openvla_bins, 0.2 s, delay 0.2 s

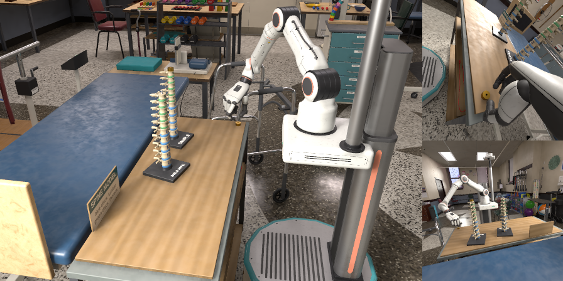R 138 -114 2018, -1 88 47, -72 33 -62, 23, tips 24 36 155, 24 97 157, 9 62 106, -14 57 93, -31 55 85. Base. Camera 903, 0 -88 -48

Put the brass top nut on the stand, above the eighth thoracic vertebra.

128 134 131 128 128 128 33 129 131 128 129 125 128 128 128 128 128 128 128 128 128 128 128 128 128
